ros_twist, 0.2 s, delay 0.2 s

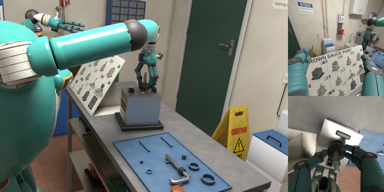R 514 17 193, -1 -1 -100, 33 -95 0, 41, tips 0 -29 145, 12 28 146, -12 30 147. L 302 429 350, 90 -39 -17, -40 -92 -1, 126, tips 0 75 145, 12 -74 147, -12 -74 147. Base. Camera 36 -1004 559, 40 85 -35, 92 -39 10

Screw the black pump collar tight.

right_twist: {linear: {x: -0.002, y: 0.001, z: 0.000}, angular: {x: -0.04, y: -0.03, z: -2.15}}
right_gripper: {position: 0.026}
right_thumb: {thumb_x: 0.000, thumb_y: 0.000, thumb_z: 0.000}
right_index: {index_x: 0.000, index_y: 0.000, index_z: 0.000}
right_middle: {middle_x: 0.000, middle_y: 0.000, middle_z: 0.000}
left_twist: {linear: {x: 0.000, y: 0.000, z: 0.000}, angular: {x: 0.00, y: 0.00, z: 0.00}}
left_gripper: {position: 0.126}
left_thumb: {thumb_x: 0.000, thumb_y: 0.000, thumb_z: 0.000}
left_index: {index_x: 0.000, index_y: 0.000, index_z: 0.000}
left_middle: {middle_x: 0.000, middle_y: 0.000, middle_z: 0.000}
cmd_vel: {linear: {x: 0.000, y: 0.000}, angular: {z: 0.00}}
